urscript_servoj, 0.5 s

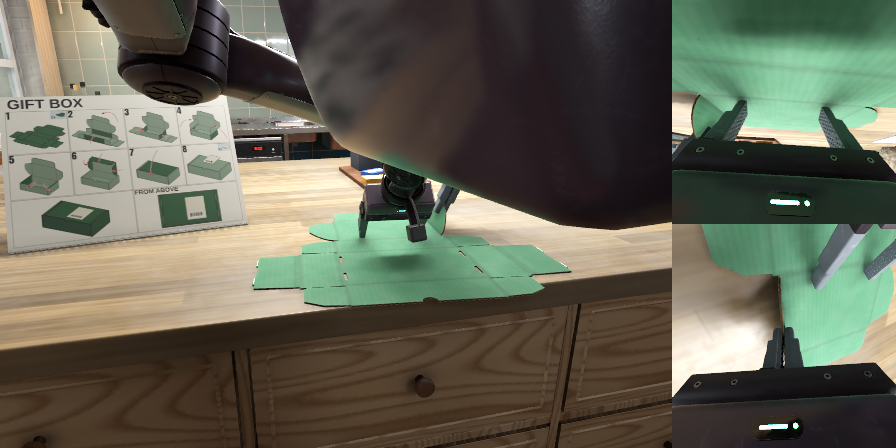R joints 80 40 -96 53 -64 23 119, 623 -274 39, 10 40 -91, 21 89 42, 2. L joints 70 -3 -100 66 -39 -47 126, 592 -148 18, 67 -16 -73, 23 97 0, 90. Torso joints 815. Base. Camera -106 181 268, 91 -29 -30, -31 -95 -2
servoj([1.4028, 0.6960, -1.6751, 0.9216, -1.1111, 0.4010, 2.0818]) # right
rq_move(251) # right
servoj([1.2225, -0.0572, -1.7376, 1.1455, -0.6764, -0.8176, 2.1956]) # left
rq_move(46) # left
set_torso([0.815])
set_base([0.000, 0.000, 0.0000])

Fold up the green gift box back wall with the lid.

servoj([1.4061, 0.7012, -1.6737, 0.9316, -1.1150, 0.3947, 2.0866]) # right
rq_move(255) # right
servoj([1.2414, 0.0065, -1.6560, 1.2869, -0.8577, -0.8490, 2.2932]) # left
set_torso([0.813])
set_base([0.000, 0.000, -0.0002])
